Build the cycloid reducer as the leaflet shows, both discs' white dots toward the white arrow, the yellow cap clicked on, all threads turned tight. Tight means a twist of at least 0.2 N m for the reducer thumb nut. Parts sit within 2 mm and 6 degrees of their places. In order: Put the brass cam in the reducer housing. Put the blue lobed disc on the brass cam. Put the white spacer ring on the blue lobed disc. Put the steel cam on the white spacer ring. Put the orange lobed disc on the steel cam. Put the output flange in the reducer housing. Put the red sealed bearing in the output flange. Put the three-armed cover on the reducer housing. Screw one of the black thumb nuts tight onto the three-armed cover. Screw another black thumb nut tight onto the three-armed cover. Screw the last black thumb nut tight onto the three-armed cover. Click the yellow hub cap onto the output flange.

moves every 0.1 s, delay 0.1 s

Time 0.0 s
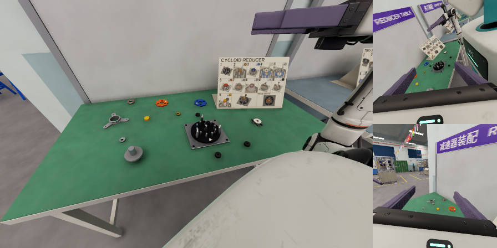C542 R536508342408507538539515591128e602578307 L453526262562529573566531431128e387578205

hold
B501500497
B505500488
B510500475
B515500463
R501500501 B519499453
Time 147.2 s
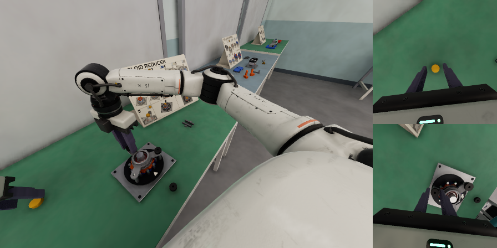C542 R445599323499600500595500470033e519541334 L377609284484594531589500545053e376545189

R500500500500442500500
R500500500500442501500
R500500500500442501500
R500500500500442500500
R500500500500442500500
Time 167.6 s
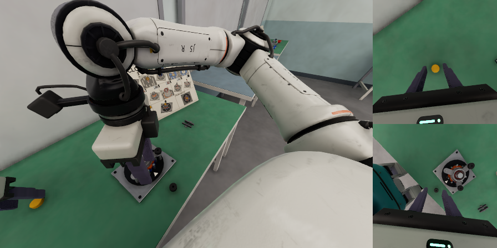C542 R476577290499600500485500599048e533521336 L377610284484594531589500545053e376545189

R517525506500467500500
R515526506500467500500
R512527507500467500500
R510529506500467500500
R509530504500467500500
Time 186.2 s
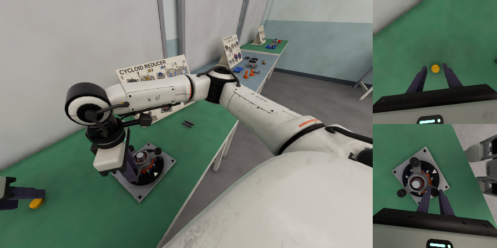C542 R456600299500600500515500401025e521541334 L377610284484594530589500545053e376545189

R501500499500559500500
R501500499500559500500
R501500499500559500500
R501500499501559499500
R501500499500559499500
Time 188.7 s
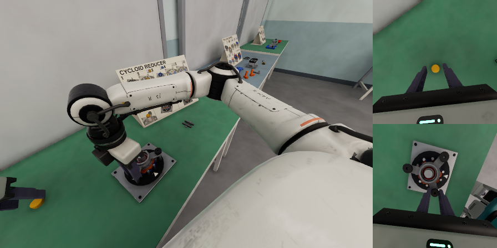C542 R456601299500600500581500441025e522538335 L377610284484594530589500545053e376546189

hold
R499500500500496500500
R499500500499475500500
R500500500499453500500
R501500501500444500500
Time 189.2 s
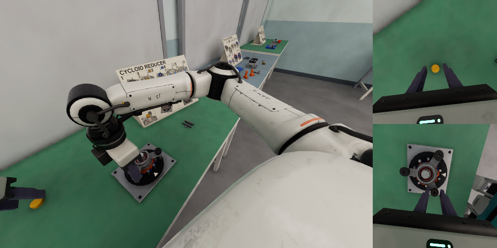C542 R456600298500600500584500446033e522538335 L377610284484594531589500545053e376546189

R500500500500442500500
R500500500500442500500
R500500500500442500500
R500500500500442500500
R500500500499442500500
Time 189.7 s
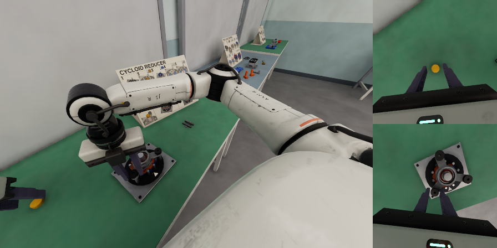C542 R456600299501600500587499549033e522539335 L377610284484594531589500545053e376546189

R500500500499442500500
R500500500500442501500
R500500500500442501500
R500500500499442500500
R500500500499442500500
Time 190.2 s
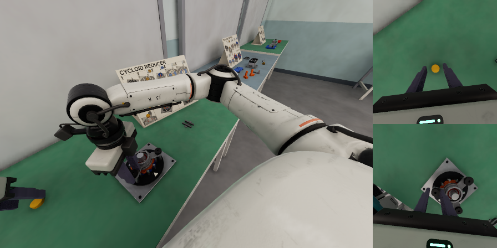C542 R456600298500600500496500600033e522540335 L377610284484594531589500545053e376546189

R500500500500442500500
R500500500500442501500
R499500500500441500500
R500500500500442500500
R500500500499442500500
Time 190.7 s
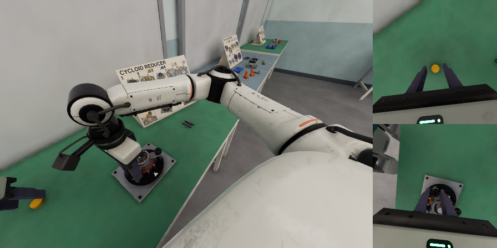C542 R456600299500600500409500541033e522541334 L377610284484594531589500545053e376546189

R500500500499442500500
R500500500500442500500
R500500500500442500500
R500500500500442500500
R500500500500442500500
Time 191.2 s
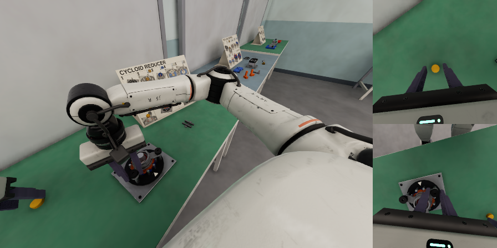C542 R456600299500600500422500437033e522541335 L377610284484594531589500545053e376546189

R500500500500442500500
R500500500500442500500
R500501500499445500480
R500501500500466500500
R500500500500489500500
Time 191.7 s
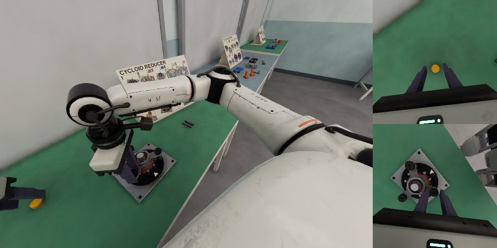C542 R456600298500600500519500402033e522542335 L377610284484594531589500545053e376546189

R500499500500498500500
hold
hold
hold
hold
R501500499500525500500
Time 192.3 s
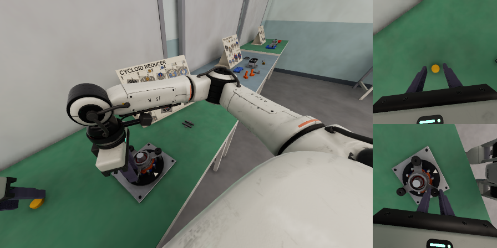C542 R456601299500600500529500404025e522541334 L377610284484594530589500545053e376546189

R501500499500549500500
R501500499500558500500
R501500499500559500500e499495500
R501500499500559499500
R501500499500559499500
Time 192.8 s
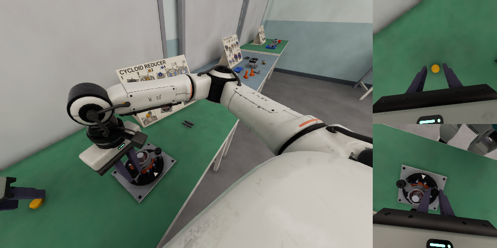C542 R456600299500600500442500418025e522540335 L377610283484594530589500545053e376545189

R501500499500559499500
R501500499500559499500
R501499499500558499500
R501499499500558499500
R501499499500559499500
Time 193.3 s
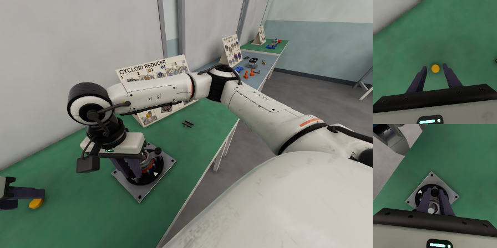C542 R456600299499600500401499514025e522540335 L377610283484594530589500545053e376545189

R501499499500559499500
R501499499500559499500
R501499499500559499500
R501499499500559499500
R501499499500559499500
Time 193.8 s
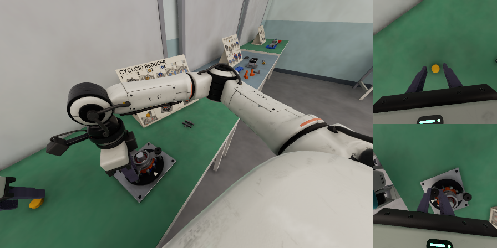C542 R456600299499600500469500595025e522539335 L377610283484594530589500545053e376545189

R501499499500559499500
R501499499500559499500
R501499499500559499500
R501499499500559499500
R501499499500559499500
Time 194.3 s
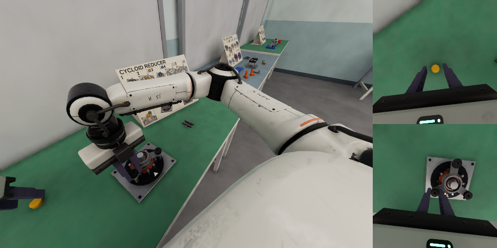C542 R456600299500600500571500571025e522539335 L377610283484594530589500545053e376545189

R501499499500558499500
R501499499500558499500
R501499499500559499500
R501499499500559499500
R501499499500555499510
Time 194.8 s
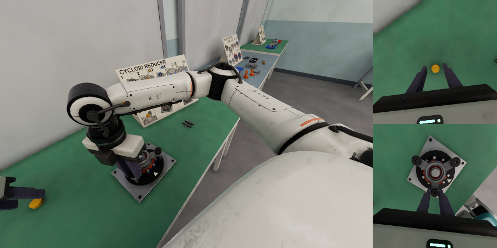C542 R456600299500600500595500469025e522538335 L377610283484594530589500545053e376545189

R501499499500534499508
R501499499500512499500
hold
R500499500500497500500
R499500500499476500500
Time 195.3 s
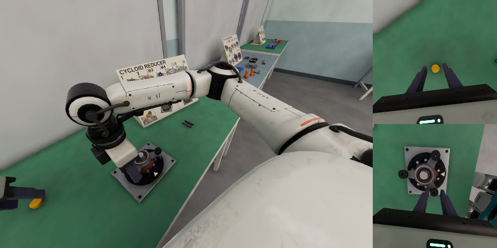C542 R456600299500600500575500434033e522538335 L377610284484594531589500545053e376545189

R500500500499454500500e500499500
R500500500500444500500
R500500501500442501500
R500500500500441500500
R500500500500442500500
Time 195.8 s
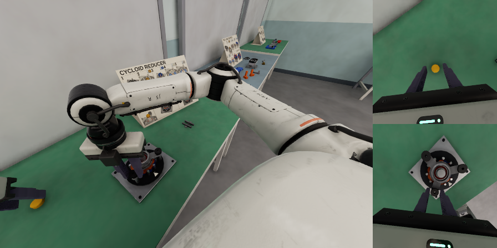C542 R456601299500600500598500517033e522539335 L377611284484594531589500545053e376546189

R500500500499442500500
R500500500499442500500
R500500500500442501500
R500500500500442501500
R500500500500442500500
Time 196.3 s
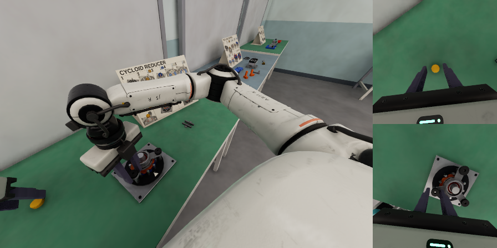C542 R456601298500600500529500596033e522540335 L377610284484594531589500545053e376546189

R500500500500442500500
R500500500499442500500
R500500500499442500500
R500500500500442500500
R500500500500441500500
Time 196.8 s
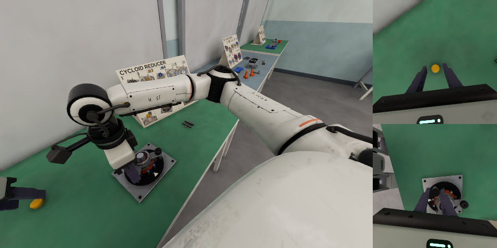C542 R456601298500600500428501569033e522540335 L377610284484594531589500545053e376546189

R500500500500441500500
R500500500499442500500
R500500500499442500500
R500500500500442501500
R500500500500442501500
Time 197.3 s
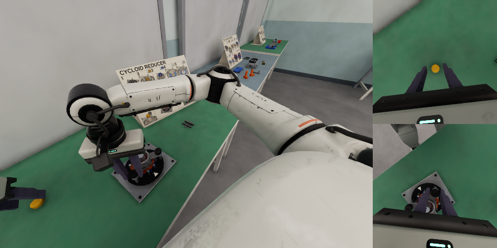C542 R456601299500600500406500466033e522541334 L377610284484594531589500545053e376546189

R500500500500442500500
R500500500500442499500
R500500500500442500500
R500500500500442500500
R500500500500446500480
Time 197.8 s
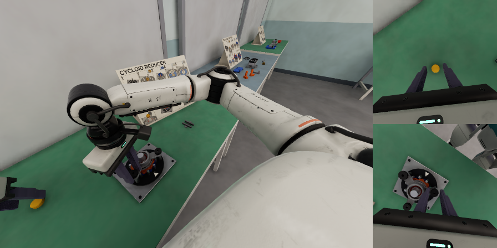C542 R456601299500600500488500401033e522541335 L377610284484594531589500545053e376546189

R500500500500466500500
hold
hold
hold
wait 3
R500500499500523500500
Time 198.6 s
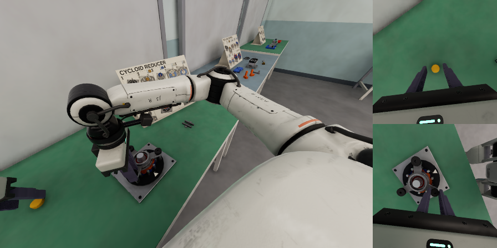C542 R456601299500600500529500404025e522541334 L377610284484594530589500545053e376546189

R500500499500546500500
R500500499500554500500
R500500499500554500500
R500500499500554500500
R500500499500554500500e500496501
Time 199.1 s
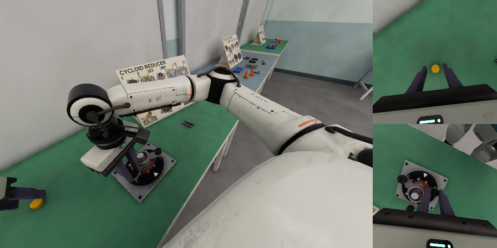C542 R456601299500600500455500410025e522541334 L377610284484594530589500545053e376546189

R501500499500554500500
R501500499500555500500
R501500499500555500500
R501500499500554500500
R501500499500554500500
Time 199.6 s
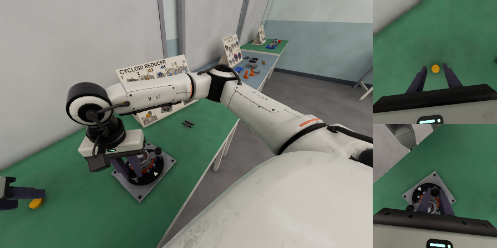C542 R456600299500600500400500493025e522540334 L377610283484594530589500545053e376545189

R501500499500555500500
R501500499500555500500
R501500499500554500500
R501500499500554499500
R501500499500555499500
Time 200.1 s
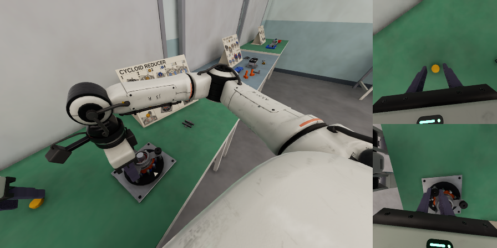C542 R456600299500600500442500582025e522540335 L377610283484594530589500545053e376545189

R501500499500555499500
R501500499500554499500
R501500499500554499500
R501500499500555499500
R501500499500555499500
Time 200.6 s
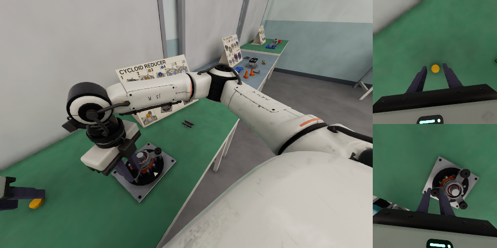C542 R456600299500600500540500591025e522539335 L377610283484594530589500545053e376545189

R501500499500555499500
R501500499500555499500
R501500499500556499500e500496500
R500500500500557499500
R500500501501553499510
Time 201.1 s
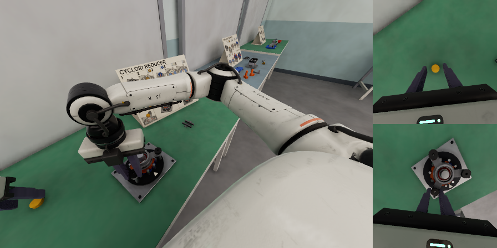C542 R456600298500600499599500513026e522539335 L377610284484594531589500545053e376545189

R501500501501533499507
R501500501500513500500
hold
hold
hold
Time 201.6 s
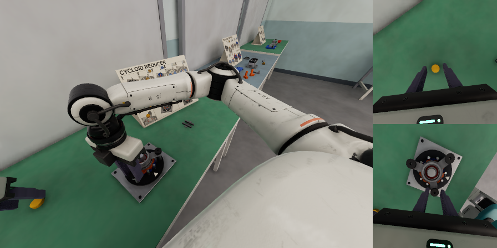C542 R456601298500600500593500464036e522538335 L377610284484594530589500545053e376545189

hold
hold
R501488502501498500500 L500505500
R503476504502496499500 L500510500500499499500
R507473513503492499500 L500512500
